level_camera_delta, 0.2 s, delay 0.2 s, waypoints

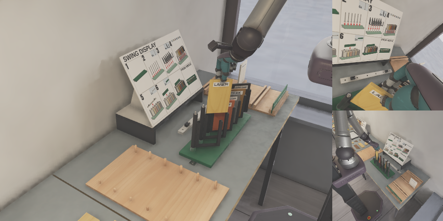R 206 494 1004, -6 100 4, -16 -5 99, 2, tips 14 37 124, 23 54 126, 6 54 125, -10 42 56, -22 41 51. Base. Camera 773, 1 53 85, 100 -1 0

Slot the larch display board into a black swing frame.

R502509500500500500498t503522491i499488495m499488494r501499501l501499501 B500500500
